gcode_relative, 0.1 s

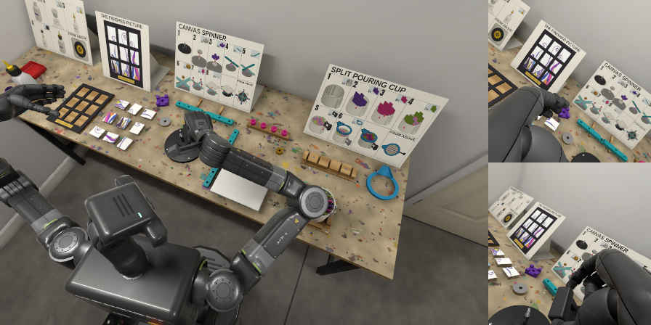R 520 21 244, 24 49 -84, 81 37 45, 27, tips 15 17 124, 15 73 125, 6 45 62, -10 43 56, -22 42 51. L 446 366 381, 42 -78 -46, -84 -53 13, 96, tips 15 12 123, 21 -106 124, 4 -106 125, -13 -107 122, -28 -104 102. Camera 99 -282 899, 45 12 -88, 23 -97 -2

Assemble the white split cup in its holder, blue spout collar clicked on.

T1 G91 G1 X-3.1 Y-14.7 Z4.5 A2.9 B1.9 C-2.1 S11.7
